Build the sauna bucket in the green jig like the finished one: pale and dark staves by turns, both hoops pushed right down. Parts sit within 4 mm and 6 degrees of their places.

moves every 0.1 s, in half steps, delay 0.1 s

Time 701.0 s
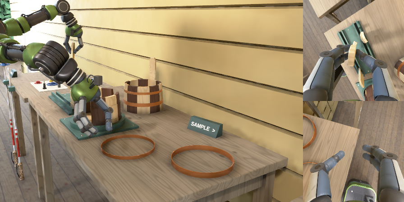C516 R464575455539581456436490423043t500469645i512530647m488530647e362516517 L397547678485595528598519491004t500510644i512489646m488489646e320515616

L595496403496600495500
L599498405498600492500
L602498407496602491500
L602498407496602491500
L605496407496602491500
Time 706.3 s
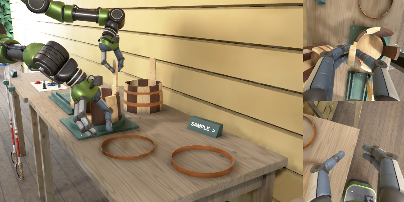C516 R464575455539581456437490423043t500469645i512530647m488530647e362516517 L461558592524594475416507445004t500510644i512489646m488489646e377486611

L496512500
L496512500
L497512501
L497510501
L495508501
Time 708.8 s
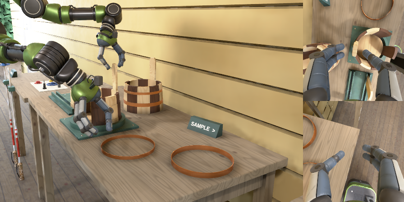C516 R464575455539581456437490423043t500469645i512530647m488530647e362516517 L460551593529593476419511443043t500531646i512470646m488470646e371492611

L458464524512514449500
L448488532523538446500
L440510538535562449500
L435524543544580454500
L430530542549592462500
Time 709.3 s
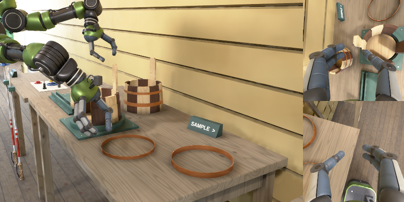C516 R464575455539581456436490423043t500469645i512530647m488530647e362516517 L451543599557579478421546459043t500531646i512470646m488470646e349507611

L430534542547598468500
L429534541546600474500
L430534542545602476500
L430532540544604477500
L431530541543606479500
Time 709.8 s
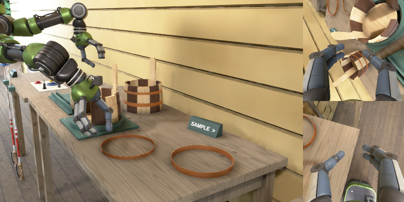C516 R464575455539581456437490423043t500469645i512530647m488530647e362516517 L436551609554574460439567543043t500531646i512470646m488470646e331513611

L432528539544606482500
L435528538544604482500
L437526535544604485500
L438526533547604488500
L441528532549604492500
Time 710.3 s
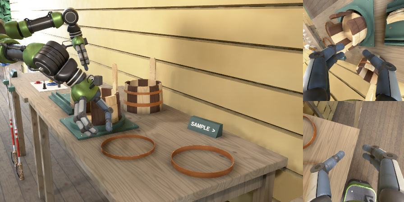C516 R464575455539581456437490423043t500469645i512530647m488530647e362516517 L423557616531582452496552586043t500531646i512470646m488470646e322515610

L442530531552602494500
L446532528555600498500
L450536526555594502500
L456540523551582505500
L464548518541566506500
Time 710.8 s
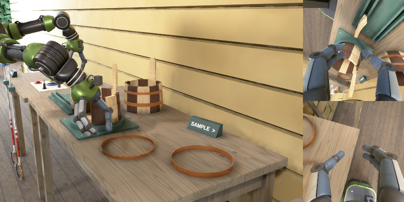C516 R464575455539581456436490423043t500469645i512530647m488530647e362516517 L410564623503597475563518576043t500531646i512470646m488470646e313516608

L473556514530546504500
L483552509520530502500
L489534503
hold
hold
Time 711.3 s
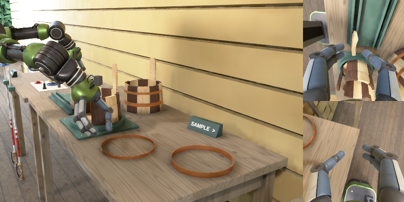C516 R464575455539581456437490423043t500469645i512530647m488530647e362516517 L405575626495600497586506552043t500531646i512470646m488470646e307516607

hold
hold
hold
L498500499
hold
L500500500
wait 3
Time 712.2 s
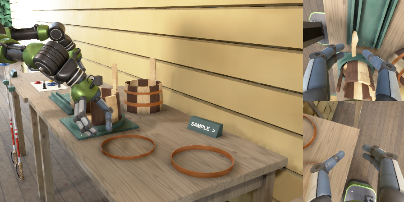C516 R464575455539581456437490423043t500469645i512530647m488530647e362516517 L405575626495600497586506551043t500531646i512470646m488470646e307516607

L496532500t500494500i500504500m500505500
L496562500
L494566499i500504500
L496544500t500494499i500504500m500504500
L497520501t500494500i500504500m500504500
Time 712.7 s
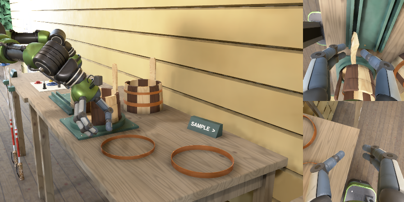C516 R464575455539581456437490423043t500469645i512530647m488530647e362516517 L405584626495600497586506551033t500525646i512474646m488475646e307516607

Li500504500m500504500
Lt500496500i500504500m500504500
Lt500495500i500504500m500504500
Lt500495500i500504500m500504500
Lt500495500i500504500m500504500
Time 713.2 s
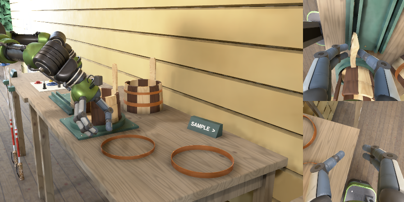C516 R464575455539581456437490423043t500469645i512530647m488530647e362516517 L405586626495600497586505552019t500517646i512480646m488481646e308516607

Lt500495500i500504500m500504500
Lt500495500i500504500m500504500
Lt500495500i500504500m500504500
Lt500495500i500504500m500504500
Lt500498499i500501500m500501500
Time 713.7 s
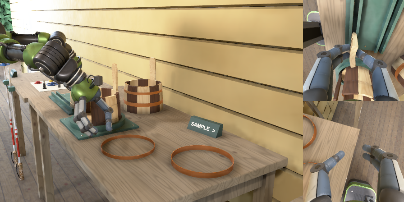C516 R464575455539581456437490423043t500469645i512530647m488530647e362516517 L405586626495600497586505551009t500511646i512485647m488485647e308516607

L497496498t500487493i500509496m500510496
L497480498t500476485i500519491m500519491
L497460498498500499500t500469479i500525487m500526487
L498446496497500501500
L497440489t500471481i500525488m500526487
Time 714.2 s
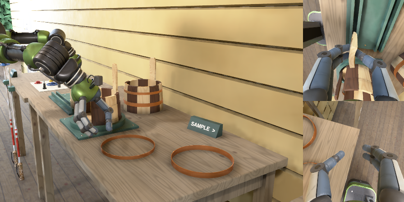C516 R464575455539581456437490423043t500469645i512530647m488530647e362516517 L405582626495600497586506551005t500508644i512486646m488486646e307516607

L500446469498500503500t500472482
L500454446496502507500
L500466414496500511500
L501476389495500513500
L503486371496498514500
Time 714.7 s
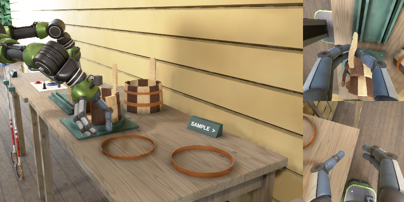C516 R464575455539581456436490423043t500469645i512530647m488530647e362516517 L405572615491599495585511551005t500508644i512486646m488486646e308516607

L503492359496496514500
L506496354496492514500
L508500354497488512500
L517502354498480511500
L529502359500470507500
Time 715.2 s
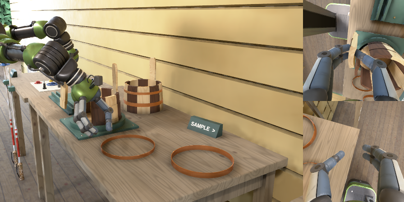C516 R464575455539581456436490423043t500469645i512530647m488530647e362516517 L406571584481598492581520555005t500508644i512486646m488486646e318516604

L545502366502460501500
L560504380502450497500
L571508400503446490500
L577510422505444487500
L571514452505452484500t500473483m500527486
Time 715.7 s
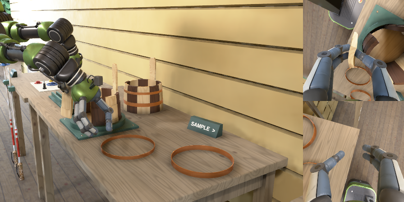C516 R464575455539581456436490423043t500469645i512530647m488530647e362516517 L419572557485598488558518579005t500508644i512486646m488486646e338510592

L562518479503462488500
L545522506502476492500
L533522522500486496500
L517514522
hold
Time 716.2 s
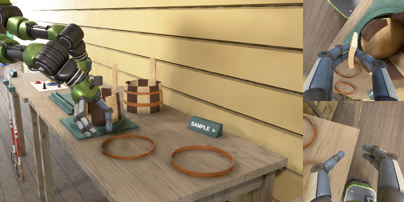C516 R464575455539581456437490423043t500469645i512530647m488530647e362516517 L431577555494599489540513591005t500508644i512486646m488486646e351503584

hold
L497498501501500498500
hold
hold
L496500502
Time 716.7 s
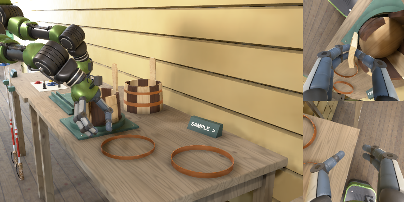C516 R464575455539581456436490423043t500469645i512530647m488530647e362516517 L431577556495599489539512591005t500508644i512486646m488486646e352503585

L499500506
L499502509
L502502513
L502504513
L502504513499502497500
L502504513
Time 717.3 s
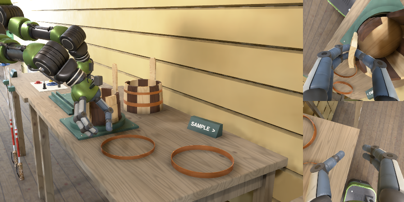C516 R464575455539581456437490423043t500469645i512530647m488530647e362516517 L432578558495599489539512591005t500508644i512486646m488486646e352503585

L500504512t500474484i500526487
L500506507
L498510503
L497512501
L497512501
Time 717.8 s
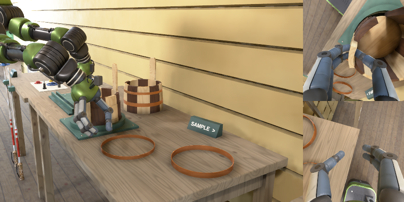C516 R464575455539581456437490423043t500469645i512530647m488530647e362516517 L433580559496599488540512591005t500508644i512486646m488486646e351503586

L498512499
L497512501
L497514501
L497512501
L497512501
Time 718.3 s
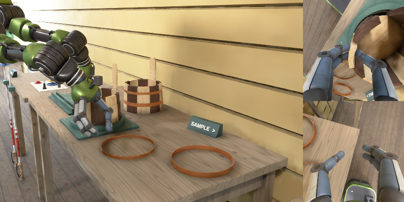C516 R464575455539581456437490423043t500469645i512530647m488530647e362516517 L433583559496599489540512591005t500508644i512486646m488486646e352503586

L497512501
L497512501
hold
hold
hold
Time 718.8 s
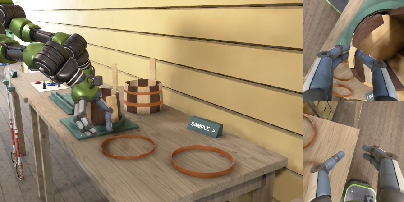C516 R464575455539581456437490423043t500469645i512530647m488530647e362516517 L433586559496599489540512591005t500508644i512486646m488486646e353502585

Lt500480490i500520491m500521490
L497498501t500493497i500507497m500508497
Lt500501500i500499500m500499500
Lt500502500i500498500m500498500
Lt500503500i500497500m500497500
Lt500503500i500496500m500496500
Lt500516500i500488500m500488500
L499494502t500518500i500487500m500487500
L499476502t500515501i500491501m500490500
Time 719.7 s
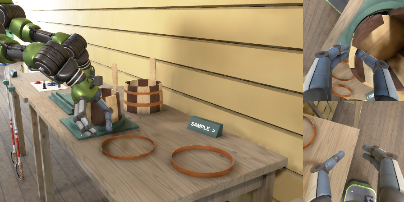C516 R464575455539581456437490423043t500469645i512530647m488530647e362516517 L433586559496599489540512591018t500515645i512480646m488480646e353502585

L498456503
L498438508t500503501
L495432516502502504500i500499500
L493436535507508509500
L488446558512514514500
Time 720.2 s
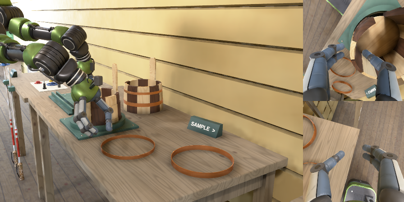C516 R464575455539581456437490423043t500469645i512530647m488530647e362516517 L433577561496599489540512591043t500530646i512470647m488470647e351504587

L481460591517520522500
L474472617523524528500
L470482636525528532500
L467488645527528533500
L465494649525528532500
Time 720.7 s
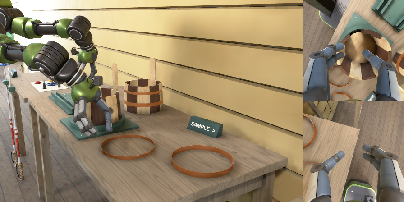C516 R464575455539581456437490423043t500469645i512530647m488530647e362516517 L429568581479598504552508585043t500531646i512470647m488470647e350505592

L463496651522526529500
L466498650520524526500
L467498653517522522500
L465500652516520519500
L465498652514518515500
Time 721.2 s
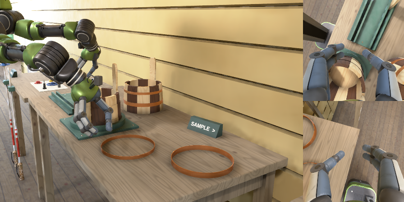C516 R464575455539581456437490423043t500469645i512530647m488530647e362516517 L421567614461589524566508575043t500531646i512470647m488470647e346508601

L465500652512516512500
L465498652511516509500
L463500651510516506500
L463500651511516504500
L461504651514518504500
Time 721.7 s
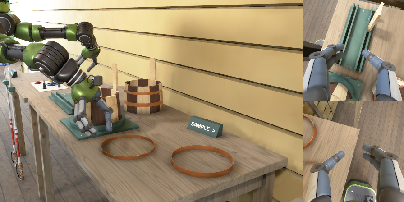C516 R464575455539581456437490423043t500469645i512530647m488530647e362516517 L414567648457582537574509567043t500531646i512470647m488470647e339511609

L460508649514518504500
L461518635516518505500
L465528617514516504500
L470538585512514503500
L476542556
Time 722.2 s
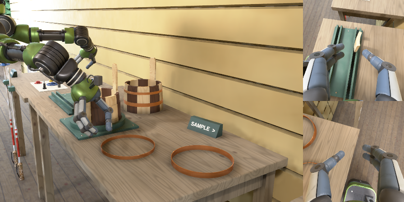C516 R464575455539581456437490423043t500469645i512530647m488530647e362516517 L406570679459577550582506558043t500531646i512470647m488470647e333512615

L485532528504506500500
hold
hold
hold
L491532511t500495500i500505500m500504500
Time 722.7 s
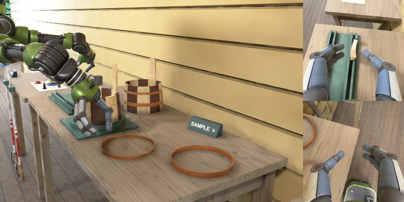C516 R464575455539581456437490423043t500469645i512530647m488530647e362516517 L404576687461574554584505554043t500531646i512470647m488470647e332513617

L484560519m500505500
L483566520t500494500i500505500m500505500
L487544513t500494500i500505500m500505500
L493520508501500498500t500494500i500505500m500505500
Lt500494500i500505500m500505500
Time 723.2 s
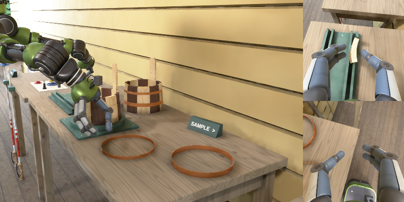C516 R464575455539581456437490423043t500469645i512530647m488530647e362516517 L402585690461574554584505554032t500524646i512475647m488475646e334512618

Lt500494500i500505500m500505500
Lt500494500i500505500m500505500
Lt500494500i500505500m500505500
Lt500494500i500505500m500505500
L497500501t500494500i500506500m500505500
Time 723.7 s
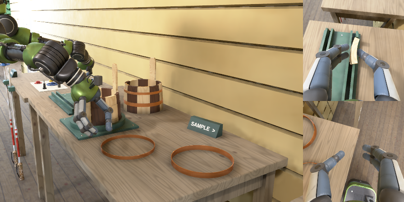C516 R464575455539581456436490423043t500469645i512530647m488530647e362516517 L401586690461574555584504554014t500514646i512483647m488483647e334512618

Lt500494500i500506500m500505500
Lt500499500i500501500m500501500
Lt500487493i500510495m500509496
Lt500475485i500519490m500519491
Lt500468478i500526486m500526487
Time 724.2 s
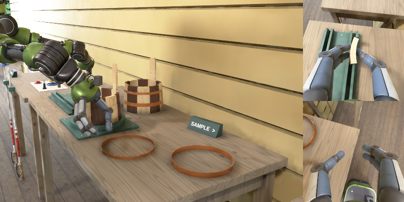C516 R464575455539581456436490423043t500469645i512530647m488530647e362516517 L401586690461574555584504554007t500510645i512486647m488486646e334512618

Lt500470480
L500486500i500526487m500526487
L500466500t500471481
L499448497500500500500
L498438492
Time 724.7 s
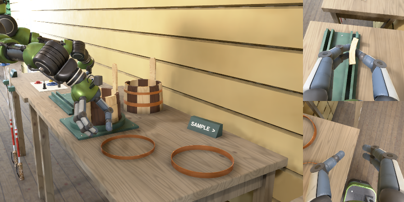C516 R464575455539581456437490423043t500469645i512530647m488530647e362516517 L401583690461574555584504554005t500509644i512487646m488486646e333512618

L499440474499500502500
L501448452498500503500
L503462420499502506500
L505474391499506506500
L506484369499508506500
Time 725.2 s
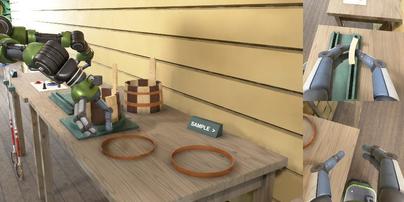C516 R464575455539581456436490423043t500469645i512530647m488530647e362516517 L402573683460574554584506554005t500509644i512486646m488486646e329514615

L507492355497512505500
L507498348498514503500
L506502345498516503500
L506504345499518502500
L505504344499522502500
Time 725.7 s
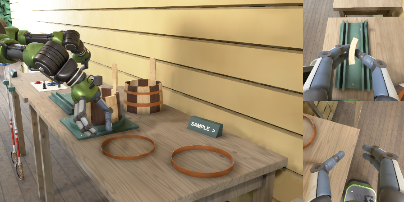C516 R464575455539581456436490423043t500469645i512530647m488530647e362516517 L404571652463573557589509545005t500509644i512486646m488486646e324515608

L504506346499524502500
L502504345497526501500t500472482m500527486
L504504346497530501500
L505504344498532499500
L508508346498534499500
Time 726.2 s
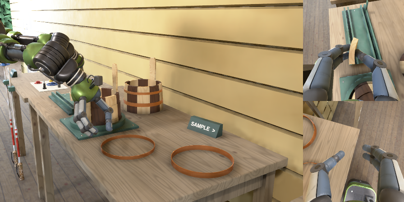C516 R464575455539581456436490423043t500469645i512530647m488530647e362516517 L406572615475573564596510525005t500509644i512487646m488486646e322515602

L510510350498534499500
L517514366498530499500
L526516390498526499500
L536520421498518499500
R497498501 L542524453498510499500
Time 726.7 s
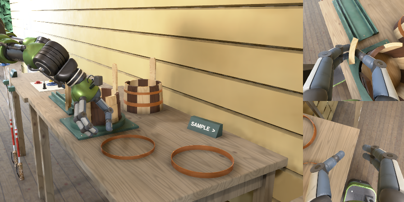C516 R464575455539581456436490423043t500469645i512530647m488530647e362516517 L409574587490573568599510504005t500509644i512487646m488486646e327514595

L537520478
L521512492498502499500
hold
hold
hold
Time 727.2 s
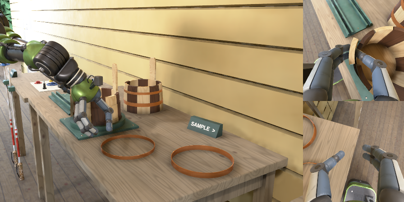C516 R464575455539581456437490423043t500469645i512530647m488530647e362516517 L416578581493573568600510500005t500509644i512487646m488486646e333511590

hold
L502500501498500499500
L507502500
L512504500
L512504500
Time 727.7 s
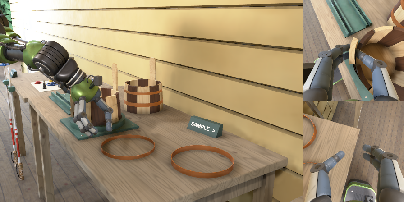C516 R464575455539581456436490423043t500469645i512530647m488530647e362516517 L417578581494574567600509499005t500509644i512487646m488486646e334511590

L511502502
L509504501499502497500
L504506500t500473483i500527486
L500510500
L497512501500500500500
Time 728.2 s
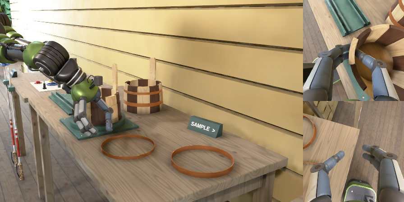C516 R464575455539581456437490423043t500469645i512530647m488530647e362516517 L420579581495574567600508499005t500509644i512487646m488486646e336510589

L497512501
L497512501
L497512501
L497514501
L497514501
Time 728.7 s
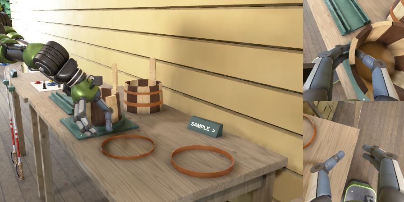C516 R464575455539581456437490423043t500469645i512530647m488530647e362516517 L420583581495574567600508499005t500509644i512487646m488486646e337510588

L498512499
L497512501
L497512501
L497510501
hold
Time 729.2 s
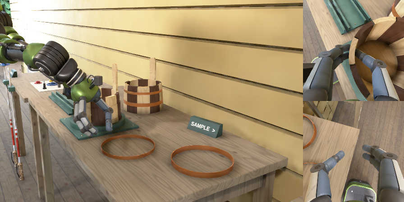C516 R464575455539581456437490423043t500469645i512530647m488530647e362516517 L420586581495574567600508499005t500509644i512487646m488486646e338509587

hold
R500494500 Lt500474485i500526487m500526486
R509474493496500495500 Lt500487494i500513495m500513495
R518448485493500489500 L497500501t500501500i500500501m500500501
R529418478489500484500 Lt500501500i500498500m500498500
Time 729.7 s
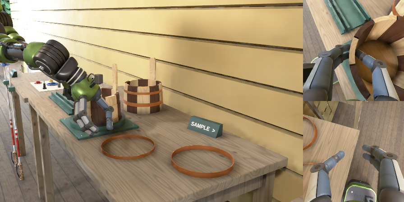C516 R465573454541580455436490424043t500469645i512530647m488530647e362516517 L420586581495574567600508499006t500510644i512487646m488486646e339509587

R535394472486500480500 Lt500502500i500497500m500497500
R538372471484500476500 Lt500503499i500496499m500496499
R535360472480500474500 Lt500511500i500491500m500491500
R532354475479500473500 Lt500519500i500485500m500485500
R527352479479500473500 L498494499t500516501i500489500m500489500
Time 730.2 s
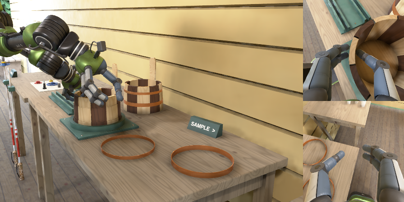C516 R474548448552567447435491425043t500469645i512530647m488530647e363516516 L420586581495574567600509499021t500517644i512479646m488479646e339509587

R520358482480500474500 L498478492i500493500
R514370488482500475500 L500458484m500498500
R507392492486500480500 L502440478499500497500
R502416497489500484500 L505430475496500495500
R501448498 L516422473491500488500
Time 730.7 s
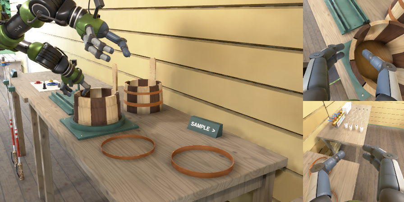C516 R478519445563549439433493426043t500469645i512530647m488530647e365516515 L420579578495574567600508499043t500530645i512470647m488470646e337509587

L528418473486500480500
L530422476486498477500
L525434482486500480500
L515458490491500488500
L505480496
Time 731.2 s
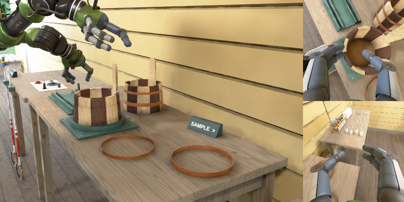C516 R479515445564546438433493426043t500469645i512530647m488530647e365516514 L426563572506581559600494499043t500530645i512470647m488470646e335511589

R495498501
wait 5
R496496502
hold
hold
hold
